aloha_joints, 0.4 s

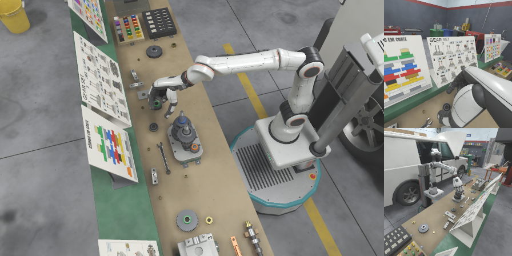R joints 10 3 91 -22 50 41, 710 -93 1021, 35 30 -89, 64 -77 -1, 35, tips 21 28 177, 21 105 178, 9 62 105, -14 57 94, -31 56 84. Torso joints 286. Base. Camera 790 641 2060, -16 -50 -85, -96 28 1
[0.171, 0.044, 1.581, -0.392, 0.877, 0.720, 0.25, 0.021, 0.028, 0.177, 0.021, 0.105, 0.178, 0.009, 0.062, 0.105, -0.014, 0.057, 0.094, -0.031, 0.056, 0.084, 0.286, 0.000, 0.000, 0.000]

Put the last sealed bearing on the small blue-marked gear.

[0.338, 0.125, 1.674, 0.169, 0.699, 0.062, 0.25, 0.022, 0.028, 0.177, 0.021, 0.105, 0.178, 0.008, 0.062, 0.104, -0.014, 0.057, 0.094, -0.030, 0.056, 0.084, 0.286, 0.000, 0.000, 0.000]
